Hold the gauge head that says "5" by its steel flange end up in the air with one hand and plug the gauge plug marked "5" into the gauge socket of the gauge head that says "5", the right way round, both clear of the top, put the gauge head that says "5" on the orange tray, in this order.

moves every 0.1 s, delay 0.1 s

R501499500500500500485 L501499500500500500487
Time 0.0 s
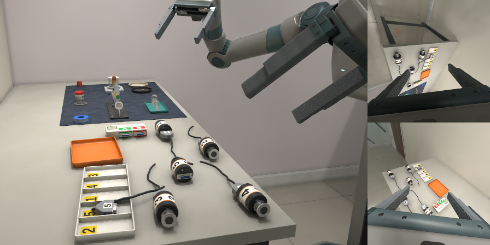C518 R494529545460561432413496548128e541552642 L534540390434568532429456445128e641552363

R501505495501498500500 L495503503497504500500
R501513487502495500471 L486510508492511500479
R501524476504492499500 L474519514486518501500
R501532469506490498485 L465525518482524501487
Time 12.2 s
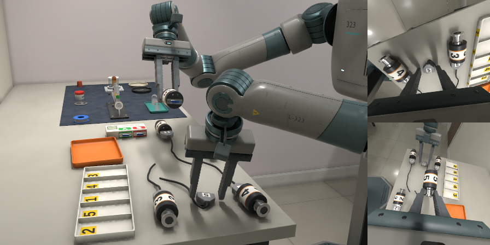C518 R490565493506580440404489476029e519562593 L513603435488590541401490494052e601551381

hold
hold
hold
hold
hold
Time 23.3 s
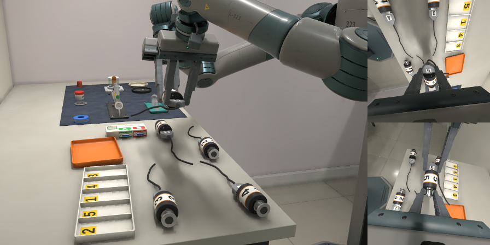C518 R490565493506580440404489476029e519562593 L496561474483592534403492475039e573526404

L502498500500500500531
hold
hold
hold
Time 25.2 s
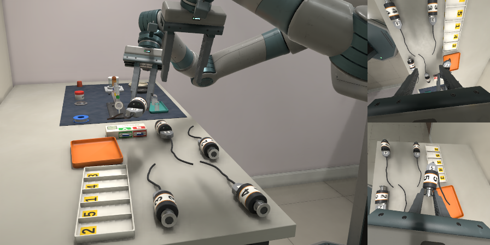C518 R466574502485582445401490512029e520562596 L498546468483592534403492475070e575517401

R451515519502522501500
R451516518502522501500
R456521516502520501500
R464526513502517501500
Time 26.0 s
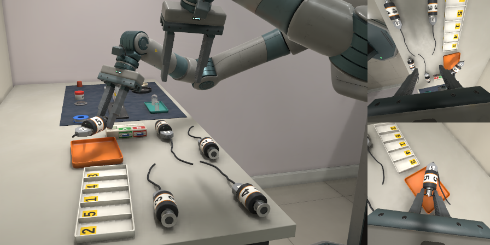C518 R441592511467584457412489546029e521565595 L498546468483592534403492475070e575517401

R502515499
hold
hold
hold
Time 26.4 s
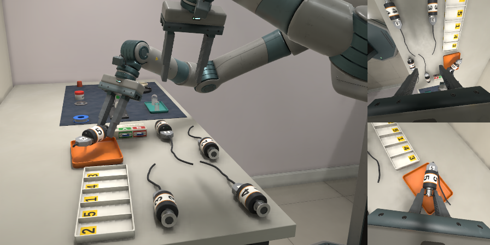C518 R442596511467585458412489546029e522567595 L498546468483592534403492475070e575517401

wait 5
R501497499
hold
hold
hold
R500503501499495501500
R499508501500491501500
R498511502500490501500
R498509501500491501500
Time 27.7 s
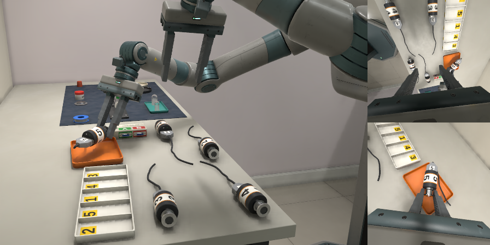C518 R441597511469584456410489542029e522567595 L498546468483592534403492475070e575517401

R499508500499493500500
R500508500500495500500
R501508500
R501508500e502506494
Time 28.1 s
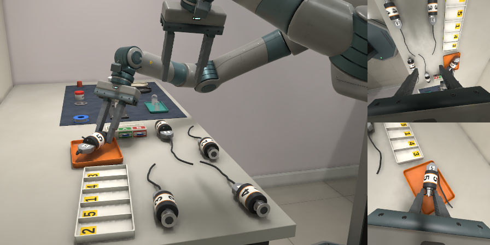C518 R440602511474584453406489532029e522567595 L498546468483592534403492475070e575517401

hold
hold
hold
hold
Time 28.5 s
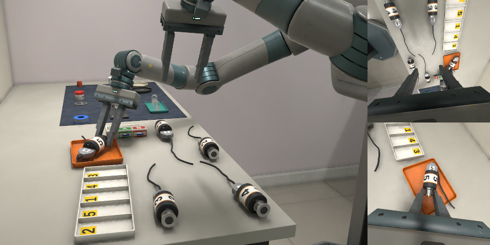C518 R440604511474585454406488532029e523569594 L498546468483592534403492475070e575517401

R502498499500499500510
R501498499500499500509
R501499500
hold
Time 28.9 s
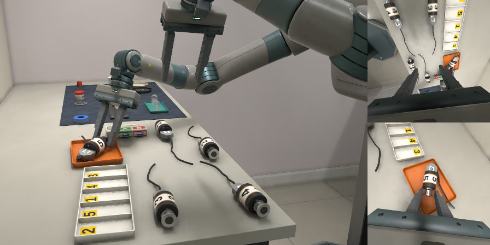C518 R440604511474585453406489531038e522568594 L499546468483592534403492475070e575517401

hold
R502499500
R503496501
R504490504
R505485507
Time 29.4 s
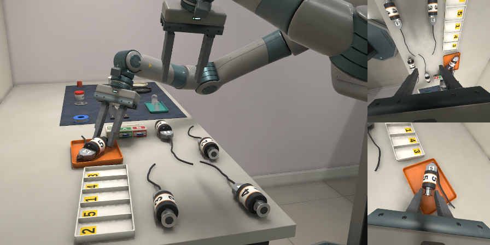C518 R440604512474585453406489531038e523568594 L498546468483592534403492475070e575517401

R506482509
R507479510
R508474511
R509467512
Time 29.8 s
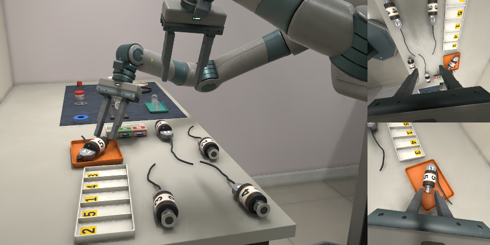C518 R442599514474585453406488532038e522567597 L498546468483592534403492475070e575517401

R509459514
R510455514
R509457513
R507468510
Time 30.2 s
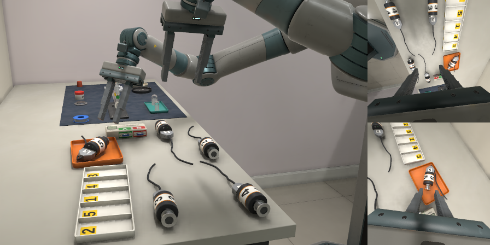C518 R445584520474585453406488532038e521560603 L498546468483592534403492475070e575517401

R504481505
R503493502
hold
hold
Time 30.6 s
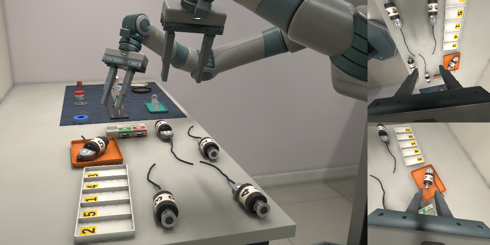C518 R446578522474585453406489531038e520558605 L498546468483592534403492475070e575517401

hold
hold
hold
hold
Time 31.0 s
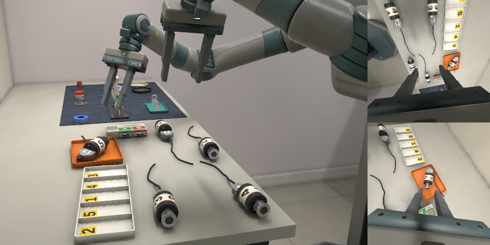C518 R446578522474585453406489531038e520558605 L498546468483592534403492475070e575517401

hold
hold
hold
hold
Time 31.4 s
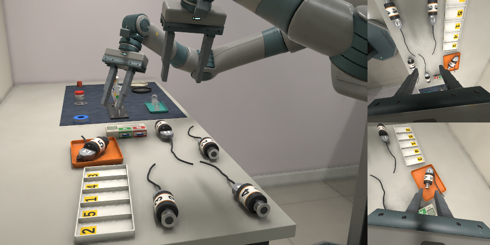C518 R446578522474585453406489531038e520558605 L498546468483592534403492475070e575517401

done
